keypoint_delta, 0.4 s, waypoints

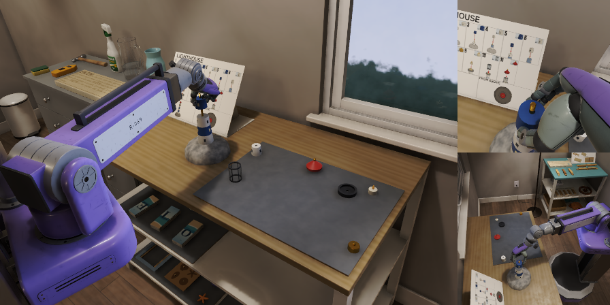R -147 539 1195, -33 88 35, 73 0 68, 35, tips 15 21 122, 24 70 123, 6 72 123, -8 28 65, -17 31 57. Camera 1565, -5 54 84, 100 9 0

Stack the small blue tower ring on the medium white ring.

R500536499512501511490501491t500514497i499492499m501493498r500501498l500500501
